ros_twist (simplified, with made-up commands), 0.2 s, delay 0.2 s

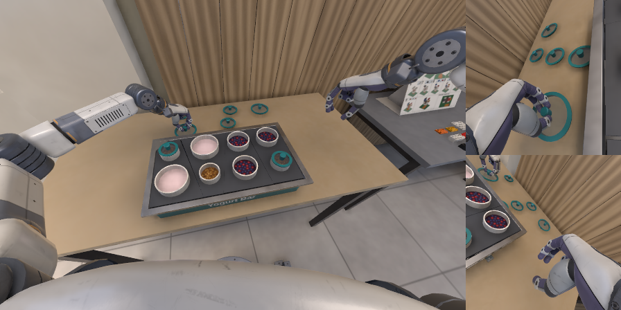R 560 -301 236, 0 1 -100, 82 58 0, 33, tips 15 23 124, 23 71 125, 6 71 125, -10 40 66, -21 39 59. L 644 256 66, 0 0 -100, -82 57 0, 10, tips 15 -35 123, 24 -60 125, 6 -60 124, -10 -40 58, -21 -40 53. Base. Camera 126 5 535, 62 4 -78, 6 -100 0

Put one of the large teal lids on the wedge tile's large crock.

right_twist: {linear: {x: 0.000, y: 0.000, z: 0.000}, angular: {x: 0.00, y: 0.00, z: 0.00}}
right_gripper: {position: 0.033}
right_thumb: {thumb_x: 0.000, thumb_y: 0.000, thumb_z: 0.000}
right_index: {index_x: 0.000, index_y: 0.000, index_z: 0.000}
right_middle: {middle_x: 0.000, middle_y: 0.000, middle_z: 0.000}
right_ring: {ring_x: 0.000, ring_y: 0.000, ring_z: 0.000}
right_little: {little_x: 0.000, little_y: 0.000, little_z: 0.000}
left_twist: {linear: {x: -0.104, y: -0.091, z: 0.176}, angular: {x: 0.00, y: 0.00, z: 0.00}}
left_gripper: {position: 0.000}
left_thumb: {thumb_x: 0.000, thumb_y: -0.010, thumb_z: 0.000}
left_index: {index_x: 0.000, index_y: 0.000, index_z: 0.000}
left_middle: {middle_x: 0.000, middle_y: 0.000, middle_z: 0.000}
left_ring: {ring_x: -0.005, ring_y: -0.004, ring_z: -0.002}
left_little: {little_x: 0.000, little_y: 0.000, little_z: 0.000}
cmd_vel: {linear: {x: 0.000, y: 0.000}, angular: {z: 0.00}}
